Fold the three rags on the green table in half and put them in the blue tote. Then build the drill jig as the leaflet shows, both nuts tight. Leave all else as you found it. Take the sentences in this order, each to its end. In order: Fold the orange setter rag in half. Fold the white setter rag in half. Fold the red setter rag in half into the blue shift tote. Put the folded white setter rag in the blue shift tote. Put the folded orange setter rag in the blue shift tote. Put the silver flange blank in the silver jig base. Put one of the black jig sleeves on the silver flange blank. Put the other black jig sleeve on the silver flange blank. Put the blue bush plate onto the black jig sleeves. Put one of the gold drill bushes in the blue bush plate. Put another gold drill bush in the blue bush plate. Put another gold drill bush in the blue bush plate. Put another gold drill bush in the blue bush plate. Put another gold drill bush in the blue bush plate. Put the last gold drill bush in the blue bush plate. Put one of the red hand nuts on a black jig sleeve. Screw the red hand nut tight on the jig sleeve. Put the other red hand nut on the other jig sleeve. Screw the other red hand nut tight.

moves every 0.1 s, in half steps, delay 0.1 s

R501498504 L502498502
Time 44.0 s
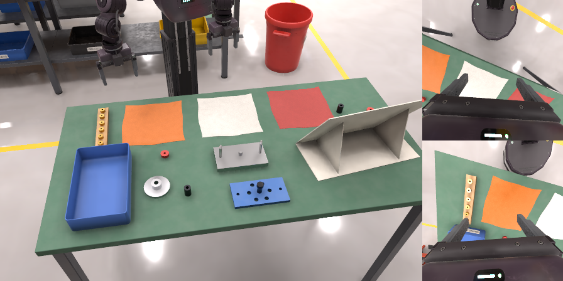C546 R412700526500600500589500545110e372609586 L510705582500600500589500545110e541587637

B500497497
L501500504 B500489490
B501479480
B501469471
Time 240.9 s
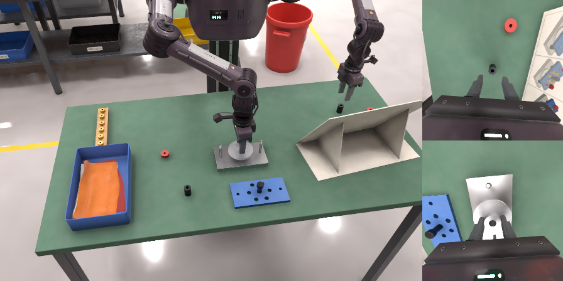C546 R523740472500600500486500599036e460636489 L634733537500600500523500403042e633631604

R498500502
R498504502
R498506502
R498508502
R498508502
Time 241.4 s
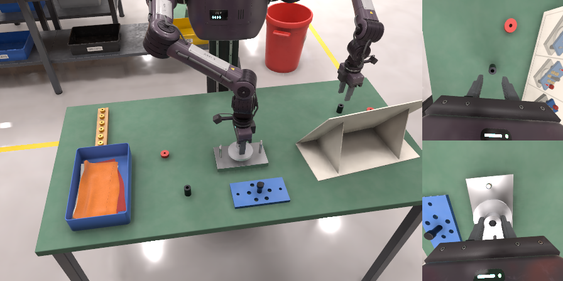C546 R523741472500600500486500599036e460636489 L634733537500600500523500403042e633631604

R497506504
R498506502
R498508502
R498508502
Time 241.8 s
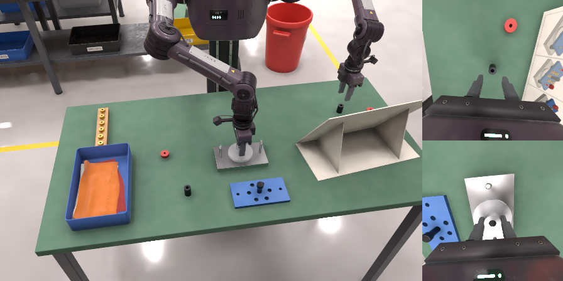C546 R523743472500600500486500599036e461638489 L634733537500600500523500403042e633631604

R498508502
R498508502
R498508502
R498508502
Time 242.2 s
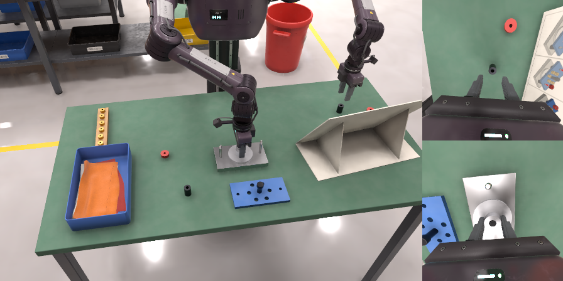C546 R523745472500600500486500599036e461639489 L634733537500600500523500403042e633631604

R498498502
hold
hold
hold
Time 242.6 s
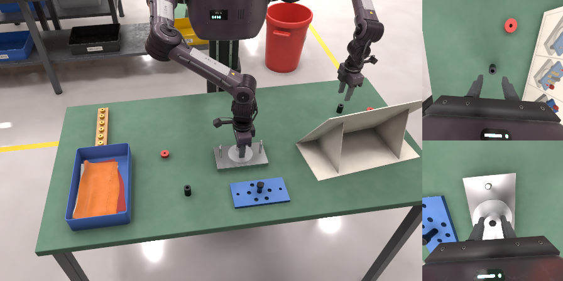C546 R523745472500600500486500599036e461639489 L634733537500600500523500403042e633631604

hold
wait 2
R500500502
R500502502
hold
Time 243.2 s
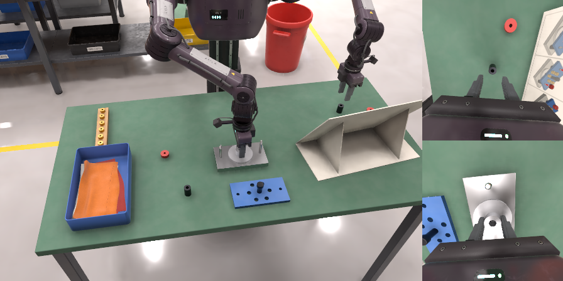C546 R523745472500600500486500599036e461639489 L634733537500600500523500403042e633631604

hold
hold
R498498502
hold
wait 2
